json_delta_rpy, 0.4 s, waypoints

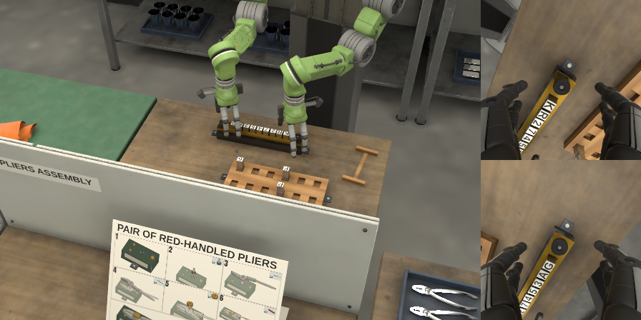R 446 -125 63, 0 0 -100, -75 -66 -1, 105, tips 18 -61 146, 18 60 147, -18 74 147, -18 -74 147. L 424 95 61, 0 0 -100, 75 66 0, 105, tips 18 61 147, 18 -60 147, -18 -74 147, -18 74 147. Base. Camera 1673 605 1330, -61 -34 -71, -46 89 -3

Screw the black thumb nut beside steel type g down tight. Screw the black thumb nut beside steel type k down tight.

{"right": {"position": {"x": -1.8, "y": 0.4, "z": 0.2}, "rotation": {"roll": 0.0, "pitch": 0.1, "yaw": 3.8}, "thumb": {"thumb_x": 0.1, "thumb_y": 0.2, "thumb_z": 0.0}, "index": {"index_x": 0.0, "index_y": 0.6, "index_z": -0.1}, "middle": {"middle_x": 0.0, "middle_y": -0.9, "middle_z": 0.1}, "ring": {"ring_x": 0.0, "ring_y": 0.1, "ring_z": 0.1}}, "left": {"position": {"x": 1.0, "y": 0.7, "z": 0.5}, "rotation": {"roll": 0.0, "pitch": 0.0, "yaw": 4.0}, "grip": 0.84, "thumb": {"thumb_x": -0.1, "thumb_y": -0.4, "thumb_z": 0.2}, "index": {"index_x": 0.0, "index_y": -0.6, "index_z": -0.1}, "middle": {"middle_x": 0.0, "middle_y": 0.5, "middle_z": 0.1}, "ring": {"ring_x": 0.0, "ring_y": -0.1, "ring_z": 0.1}}, "base": {"forward": 0.0, "left": -0.1, "turn_left": 0.0}}
